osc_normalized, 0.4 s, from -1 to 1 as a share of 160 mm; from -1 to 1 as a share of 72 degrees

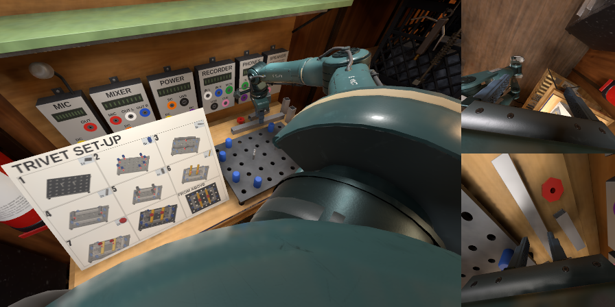R 415 -633 66, -5 -17 -98, 80 -59 6, 37. L 272 309 213, 1 -1 -100, 100 -7 1, 110. Base. Head -49 48. Camera 81 -59 553, 44 -50 -74, -75 -66 0

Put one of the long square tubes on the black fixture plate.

[0.046, -0.022, -0.034, 0.006, 0.048, 0.156, 0.33, 0.000, 0.000, 0.000, 0.000, 0.000, 0.000, -1.00, 0.000, 0.000, 0.000, 0.000, 0.000]
